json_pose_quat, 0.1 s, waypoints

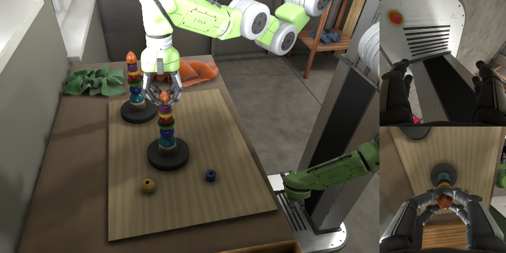R 587 67 1035, 0 1 -100, -99 10 0, 0, tips 19 -4 143, 18 6 143, -18 16 146, -18 -7 144. L 88 67 507, -33 -46 -82, 4 -88 48, 126, tips 18 74 147, 18 -74 147, -18 -74 147, -18 74 147. Base. Camera 624 698 1489, -13 -74 -66, -99 17 0
{"right": {"position": [0.587, 0.067, 1.035], "rotation": [0.005, -0.670, 0.742, 0.002], "gripper": 0.000, "thumb": [0.019, -0.004, 0.143], "index": [0.018, 0.006, 0.143], "middle": [-0.018, 0.016, 0.146], "ring": [-0.018, -0.007, 0.144]}, "left": {"position": [0.088, 0.067, 0.507], "rotation": [0.245, 0.955, -0.024, -0.167], "gripper": 0.126, "thumb": [0.018, 0.074, 0.147], "index": [0.018, -0.074, 0.147], "middle": [-0.018, -0.074, 0.147], "ring": [-0.018, 0.074, 0.147]}, "base": [0.000, 0.000, 0.000]}

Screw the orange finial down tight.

{"right": {"position": [0.587, 0.067, 1.036], "rotation": [0.003, -0.723, 0.691, 0.002], "thumb": [0.018, 0.002, 0.140], "index": [0.018, -0.002, 0.139], "middle": [-0.018, -0.003, 0.137], "ring": [-0.018, 0.007, 0.137]}, "left": {"position": [0.088, 0.067, 0.508], "rotation": [0.245, 0.955, -0.028, -0.163]}}
